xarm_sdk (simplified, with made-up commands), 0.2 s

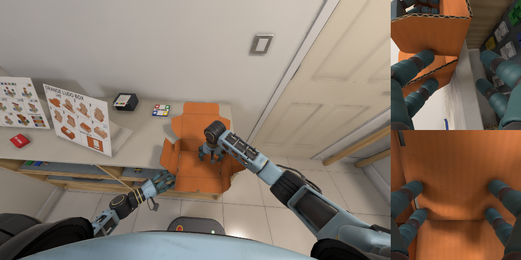R 447 -49 817, 0 0 -100, -2 100 0, 70, tips 18 -43 131, 19 43 131, -19 43 131, -19 -43 131. L 326 141 810, 64 -74 -21, -14 15 -98, 48, tips 19 33 131, 19 -31 131, -19 -29 130, -19 33 131. Base. Head 4 52. Camera 124 7 1447, 62 4 -78, 7 -100 0
right.set_servo_cartesian([446.9, -49.4, 816.7, -180.0, 0.0, -178.8])
right.set_gripper_position(531)
right.move_thumb(18.4, -43.3, 131.0)
right.move_index(18.6, 42.6, 130.9)
right.move_middle(-18.6, 42.9, 130.9)
right.move_ring(-18.6, -43.2, 131.0)
left.set_servo_cartesian([325.8, 140.7, 809.6, -102.0, -0.2, -139.2])
left.set_gripper_position(364)
left.move_thumb(18.9, 33.2, 130.8)
left.move_index(18.6, -30.8, 130.7)
left.move_middle(-18.6, -28.5, 130.3)
left.move_ring(-18.6, 32.7, 131.0)
base.move(0.0, 0.0, 0.0)
head.move(3.9, 51.7)

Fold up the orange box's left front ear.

right.set_servo_cartesian([445.5, -49.9, 806.2, -180.1, -0.1, -179.0])
right.set_gripper_position(551)
right.move_thumb(17.6, -42.0, 131.9)
right.move_index(18.6, 46.8, 131.2)
right.move_middle(-18.6, 42.5, 131.9)
right.move_ring(-18.6, -43.2, 131.1)
left.set_servo_cartesian([326.6, 101.3, 813.4, -101.7, -0.2, -139.3])
left.set_gripper_position(389)
left.move_index(18.6, -33.8, 130.8)
left.move_middle(-18.6, -35.6, 131.3)
left.move_ring(-18.6, 32.9, 130.8)
base.move(0.1, 0.0, 0.0)
